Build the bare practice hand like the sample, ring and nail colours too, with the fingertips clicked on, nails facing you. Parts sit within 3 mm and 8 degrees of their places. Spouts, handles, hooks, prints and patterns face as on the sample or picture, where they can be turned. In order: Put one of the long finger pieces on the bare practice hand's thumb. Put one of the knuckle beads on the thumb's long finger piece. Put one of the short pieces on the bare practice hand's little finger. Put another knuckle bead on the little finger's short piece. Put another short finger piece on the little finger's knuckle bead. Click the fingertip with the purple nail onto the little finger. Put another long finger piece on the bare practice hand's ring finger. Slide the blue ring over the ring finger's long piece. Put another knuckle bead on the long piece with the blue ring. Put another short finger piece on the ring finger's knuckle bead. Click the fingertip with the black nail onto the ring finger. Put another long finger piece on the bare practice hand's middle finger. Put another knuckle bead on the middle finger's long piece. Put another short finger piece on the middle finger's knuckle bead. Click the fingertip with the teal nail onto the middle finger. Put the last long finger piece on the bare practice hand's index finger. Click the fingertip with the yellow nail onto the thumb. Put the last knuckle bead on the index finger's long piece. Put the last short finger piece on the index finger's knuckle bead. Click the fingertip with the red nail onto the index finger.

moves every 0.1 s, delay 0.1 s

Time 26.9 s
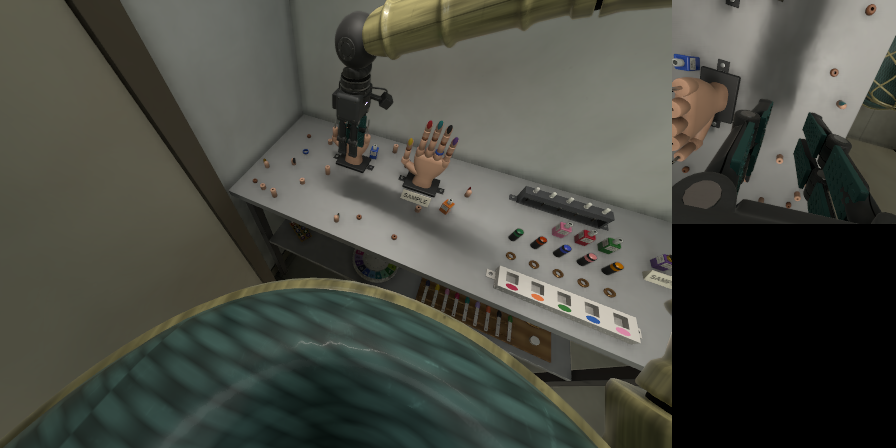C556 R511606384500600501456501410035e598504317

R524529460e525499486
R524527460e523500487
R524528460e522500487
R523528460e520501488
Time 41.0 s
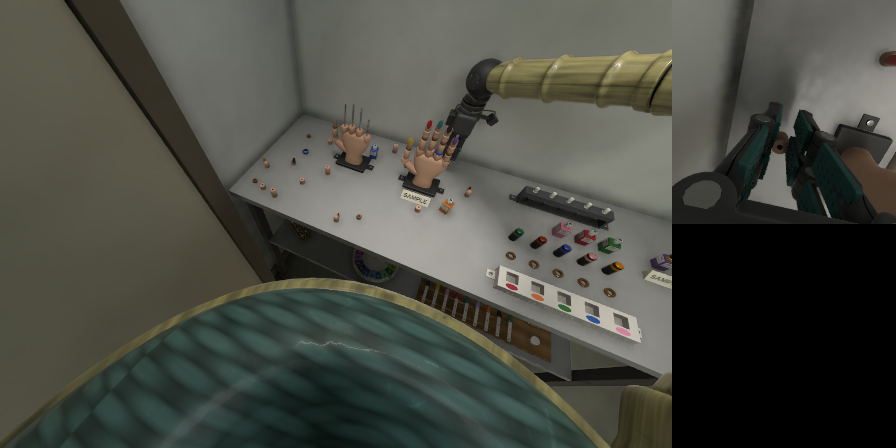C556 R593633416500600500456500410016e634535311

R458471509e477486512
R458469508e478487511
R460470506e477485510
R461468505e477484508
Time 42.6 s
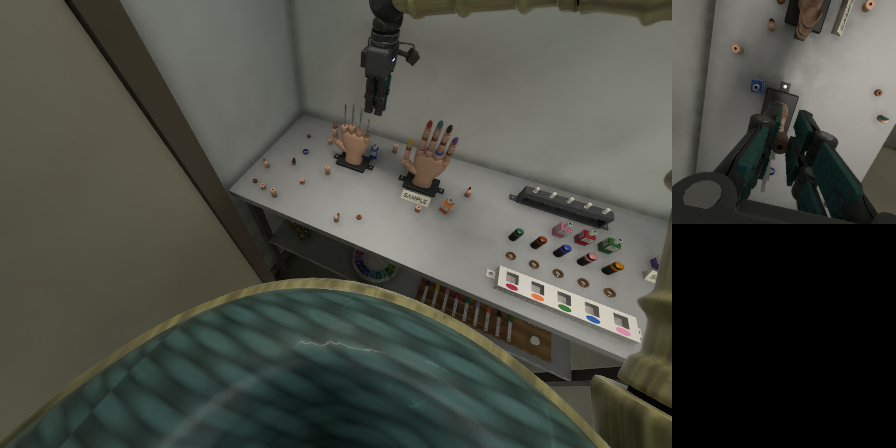C556 R527595416500600500456500410016e598513322

hold
R500500500
hold
hold
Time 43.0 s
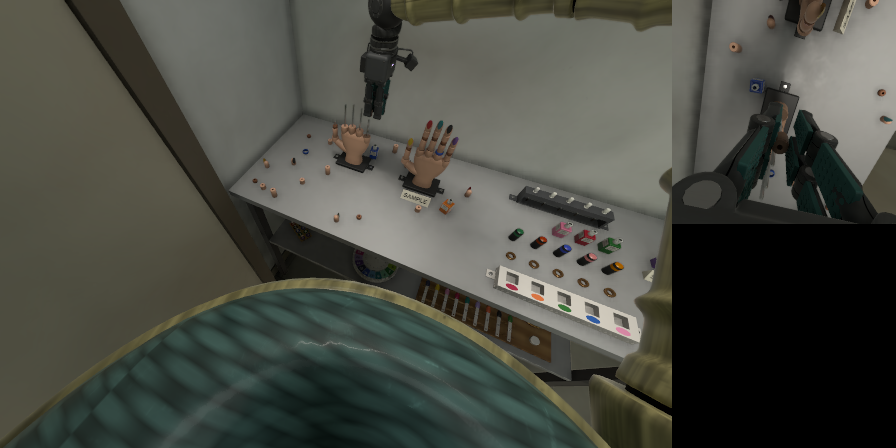C556 R527598416500600500456500410016e598514323

R501501500
R501503501
R501504501
R500504500
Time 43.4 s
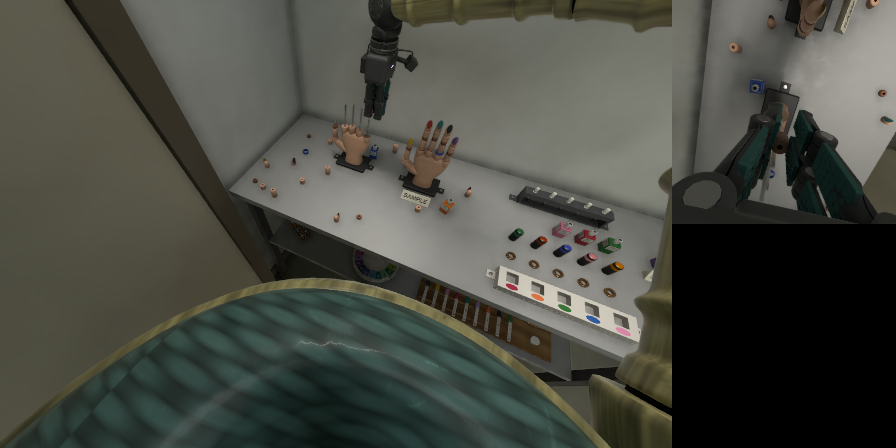C556 R527598416500600500456500410016e598514323

R500504500
R500503500
R499504500
R499505500
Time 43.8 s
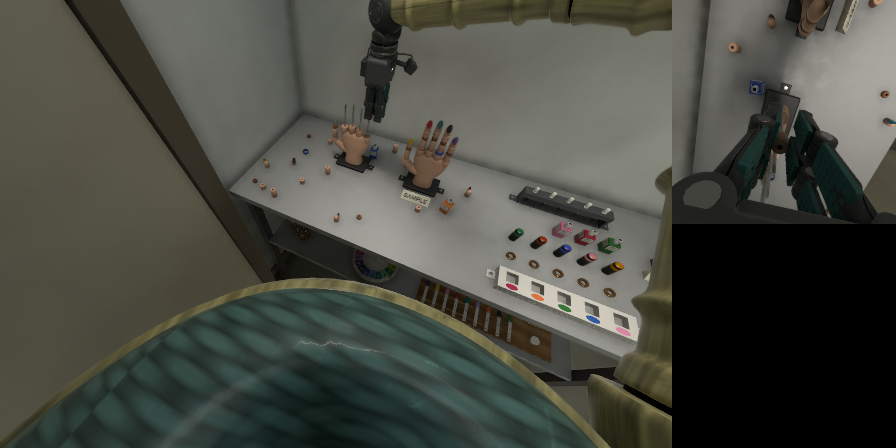C556 R527600416500600500456500410016e598515323

hold
hold
hold
R500508500
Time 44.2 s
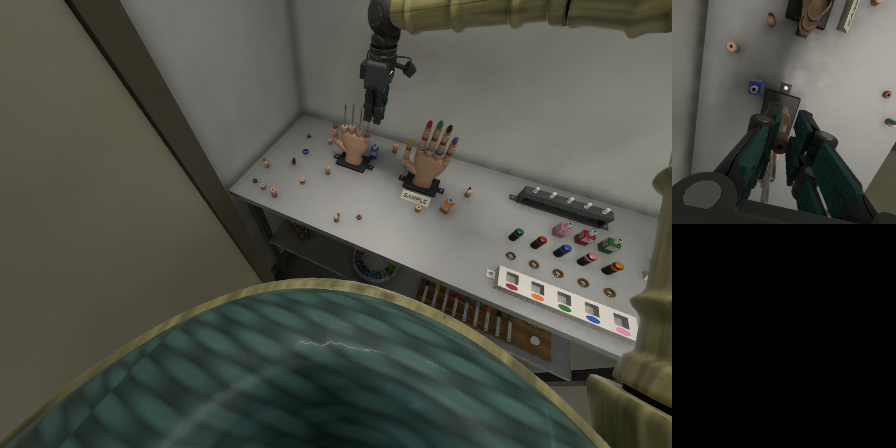C556 R527602416500600500456500410016e598515323

R500517500e502509504
R500524500e502513506
R500526500e501513506
R500522500
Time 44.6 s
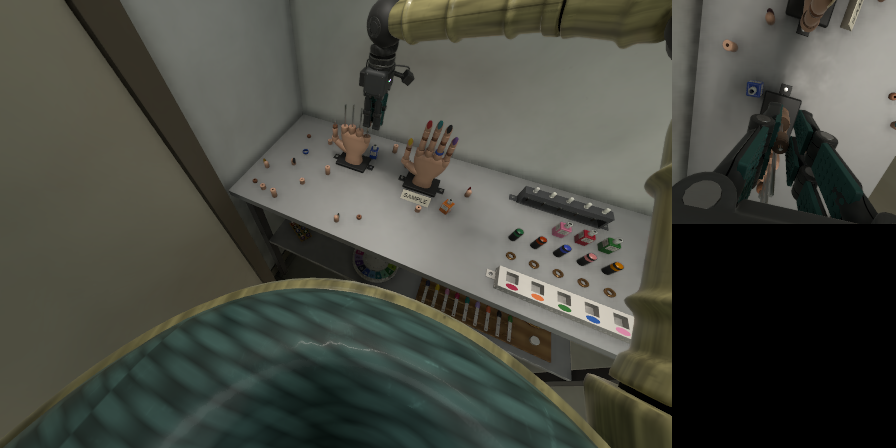C556 R527608416500600500456500410016e598518325

R500514500
R500507500
hold
hold
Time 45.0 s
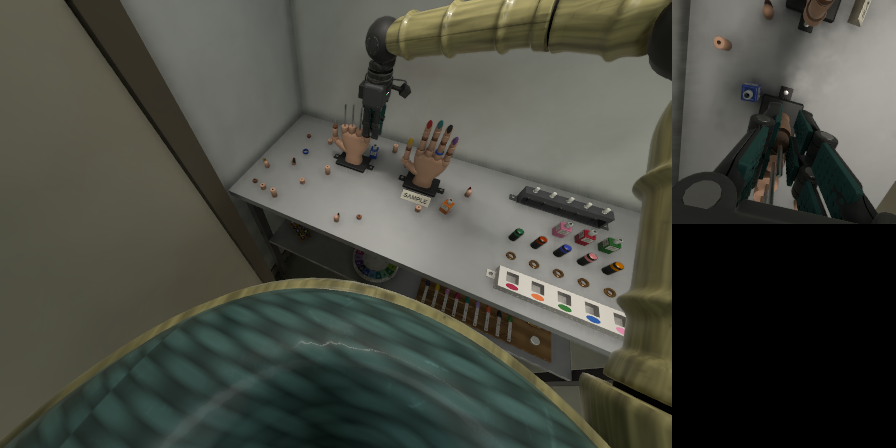C556 R527615416500600500456500410016e598521326

hold
R500499500500500500516
hold
hold
hold
